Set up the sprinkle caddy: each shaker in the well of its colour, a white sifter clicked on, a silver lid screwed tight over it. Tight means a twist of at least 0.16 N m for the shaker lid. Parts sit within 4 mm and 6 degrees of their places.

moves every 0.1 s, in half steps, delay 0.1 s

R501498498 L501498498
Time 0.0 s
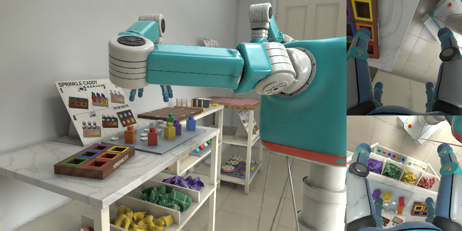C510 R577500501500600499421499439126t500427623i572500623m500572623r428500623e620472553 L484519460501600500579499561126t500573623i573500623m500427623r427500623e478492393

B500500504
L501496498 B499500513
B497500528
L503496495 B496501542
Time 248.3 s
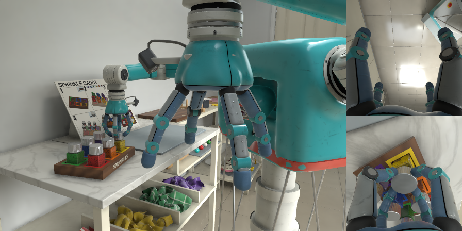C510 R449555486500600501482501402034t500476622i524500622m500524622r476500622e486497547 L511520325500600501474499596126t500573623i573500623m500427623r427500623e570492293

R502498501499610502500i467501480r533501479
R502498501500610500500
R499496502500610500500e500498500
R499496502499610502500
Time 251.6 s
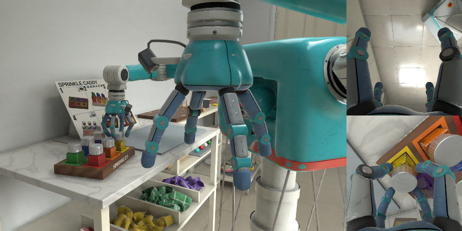C510 R449555486500600500400500494054t500466623i533500623m500533623r466500623e486498548 L511520325500600501474499596126t500573623i573500623m500427623r427500623e570492293

R503496499500398500500
R502496501500398500500
R502498501500398500500e497492496
R502498501500398500500
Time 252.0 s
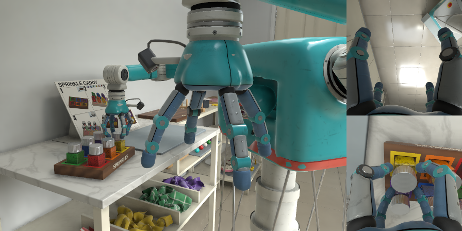C510 R449555486500600500439500421054t500466623i534500623m500533623r466500623e486498548 L511520325500600501474499596126t500573623i573500623m500427623r427500623e570492293

R500494500500398500500
R500496500500396500500
R502496501500398500500
R502498501500398500500
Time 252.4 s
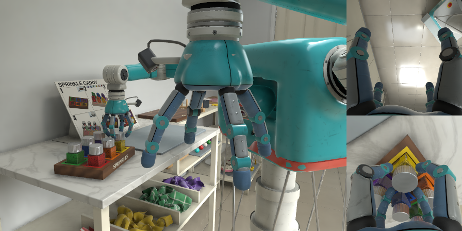C510 R449555486500600500512500401054t500466623i534500623m500533623r466500623e486497548 L511520325500600501474499596126t500573623i573500623m500427623r427500623e570492293

R502496501500396500500
R502496501500404500500
R503496499500442500500
R503496499500478500500
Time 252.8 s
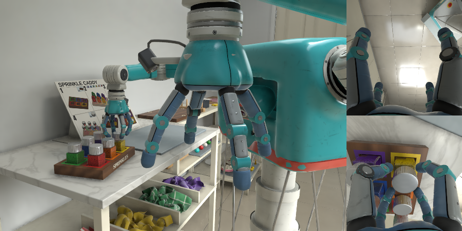C510 R449555486500600500569500427054t500466623i534500623m500533623r466500623e486498548 L511520325500600501474499596126t500573623i573500623m500427623r427500623e570492293

hold
hold
R500498500t500505500i496500500m500495500r504500500
R500500500t500510500i490500500r510500500
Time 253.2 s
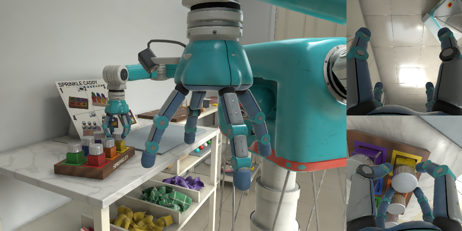C510 R449555486500600500570500428052t500467623i533500623m500533623r467500623e486498548 L511520325500600501474499596126t500573623i573500623m500427623r427500623e570492293

R502500501500502500500t500505500i490500500m500494500r505500500
R502496501500508500500t500506500i495500500m500494500r505500500e500492500
R502496501499520502500i500500499m500494500r504500500
R502496501499538502500t500505498i493500497m500493497r508500497
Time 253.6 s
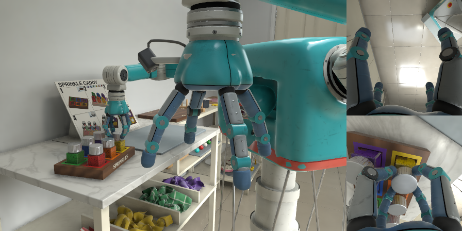C510 R449555486500600500564500423040t500474624i527500623m500527624r473500624e486497548 L511520325500600501474499596126t500573623i573500623m500427623r427500623e570492293

R502496501500568500500t500513494i480500491m500481491r520500491
R500496500500594500500t500520490i470500485m500472485r527500485
R500496500500606500500t500516493i476500489m500478490r521500490
R502496501500610500500
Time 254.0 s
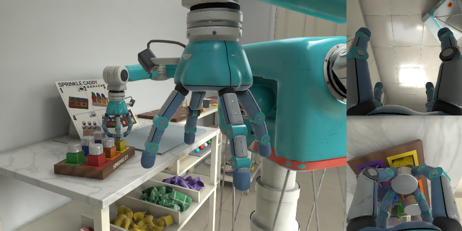C510 R449555486500600500507500400035t500476623i524500622m500525622r476500622e486498548 L511520325500600501474499596126t500573623i573500623m500427623r427500623e570492293

R500496500500612500500r521500490e497496496
R500496500500612500500i476500489m500478490r522500490
R500494500500612500500t500516493
R502494501500610500500t500517491i474500487m501476488r524500488
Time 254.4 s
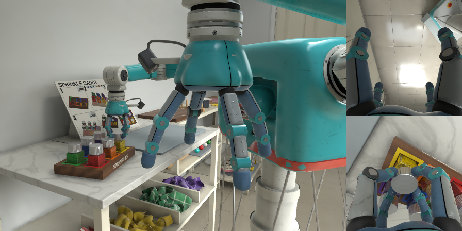C510 R449555486501600500424500436036t500476623i525500622m500525622r476500622e486498548 L511520325500600501474499596126t500573623i573500623m500427623r427500623e570492293

R502496501501610503500m501475488
R500496500501612503500t500518491m501475487r525500487
R500496500500612500500t500519491i472500485m501473486r526500486e500498500
R499496502500610500500t500520490i470500483m501471484r529500484
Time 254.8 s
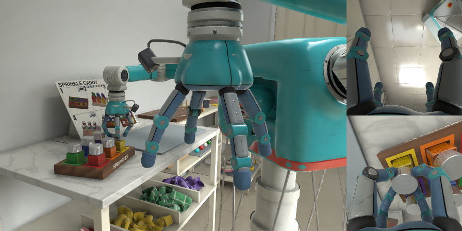C510 R449555486500600500401500513035t500477622i524500622m500525622r476500622e486498548 L511520325500600501474499596126t500573623i573500623m500427623r427500623e570492293

R501496503500610500500t500522488i468500481m501469482r531500482
R502496501499610502500i467500481m501469482
R502496501501612503500m501469482
R502496501502612501500m501469482
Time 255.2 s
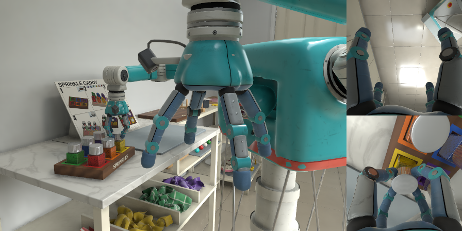C510 R449555486500600500443500582035t500477622i524500622m500525622r476500622e486499548 L511520325500600501474499596126t500573623i573500623m500427623r427500623e570492293

R500496500500610500500m501469482e500500500
R500496500500606500500m501469482
R502496501500584500500m501469482
R502496501499560502500m501469482
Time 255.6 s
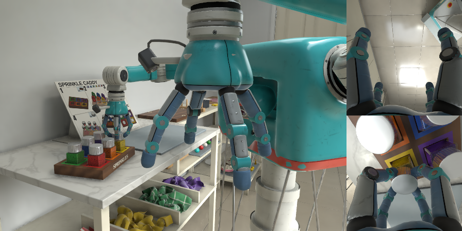C510 R449556486501600500504500600035t500477622i524500622m500525622r476500622e486500548 L511520325500600501474499596126t500573623i573500623m500427623r427500623e570492293

R502496501501532503500m502469482
Rm502469482
Rm502469482
Rm502469482
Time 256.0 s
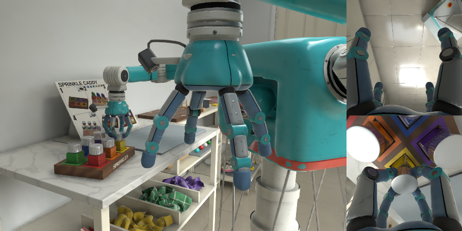C510 R449556486500600500518500598035t500477622i524500622m500525622r476500622e486500548 L511520325500600501474499596126t500573623i573500623m500427623r427500623e570492293

Rt500517492i474500487m501475488r524500488
R500494500500496500500t500506498i491500497m501491497r509500497
R500494500500492500500t500499500i501500500m500501500r499500500
R502494501500476500500t500498500i502500500m500502500r498500500
R502494501500454500500t500497500i503500500m500503500r497500500
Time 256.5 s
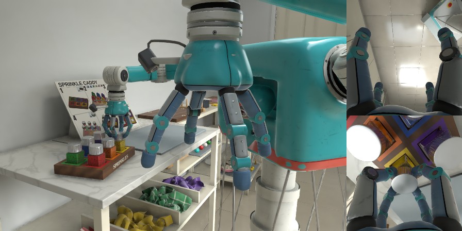C510 R449555486500600500504500600040t500474623i527500623m500528623r473500623e486500548 L511520325500600501474499596126t500573623i573500623m500427623r427500623e570492293

R502494501500428500500t500496500i503500500m500503500r497500500e501492503
R502496501500408500500t500493500i506500500m500506500r493500500
R502498501500400500500m500505500
R502498501500398500500
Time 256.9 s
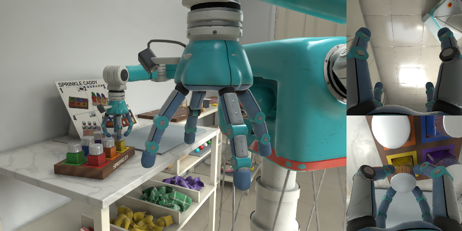C510 R449555486500600500448500586050t500468623i531500623m500532623r468500623e486499548 L511520325500600501474499596126t500573623i573500623m500427623r427500623e570492293

R502496501500398500500
R502496501500398500500i501500500
R502496501500398500500
R500496500500398500500e497492496
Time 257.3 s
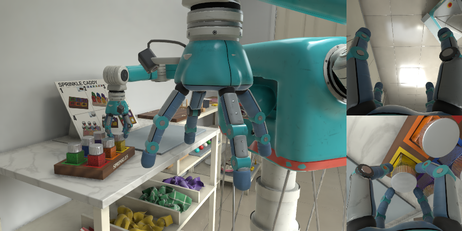C510 R449555486500600500403500526053t500467623i533500623m500533623r466500623e486499548 L511520325500600501474499596126t500573623i573500623m500427623r427500623e570492293

R500496500500396500500
R502496501500396500500
R502496501500398500500
R502496501500398500500
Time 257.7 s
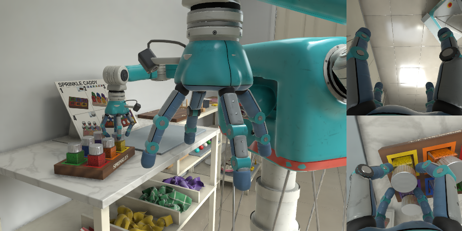C510 R449555486500600500413500451053t500467623i533500623m500533623r466500623e486498548 L511520325500600501474499596126t500573623i573500623m500427623r427500623e570492293

R503496499500398500500
R503496499500398500500
R502496501500398500500e497492496
R502498501500398500500
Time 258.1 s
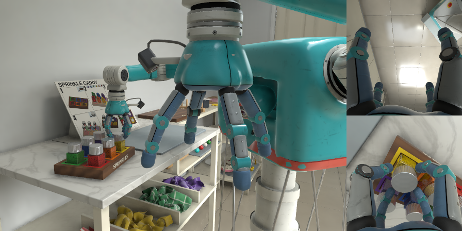C510 R449555486500600500480500402053t500467623i533500623m500533623r466500623e486498548 L511520325500600501474499596126t500573623i573500623m500427623r427500623e570492293

R500496500500396500500
R502496501500398500500
R502496501500398500500
R502498501500404500500
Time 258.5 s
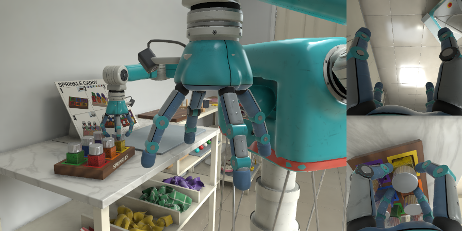C510 R449555486500600500545500411053t500467623i533500623m500533623r466500623e486497548 L511520325500600501474499596126t500573623i573500623m500427623r427500623e570492293

R500498500500440500500
R500496500500478500500
hold
hold
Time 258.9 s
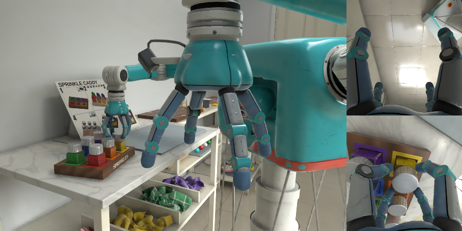C510 R449555486501600500568500426053t500467623i533500623m500533623r466500623e486498548 L511520325500600501474499596126t500573623i573500623m500427623r427500623e570492293

R502498501t500503500i496500500m500496500r503500500
Rt500510500i490500500m500490500r511500500
R502498501499504502500t500506499i490500498m500490498r509500498
R503498499499508502500t500501500i498500500m500498500r501500500
R502496501500520500500t500503500i499500500m500501500r504500500
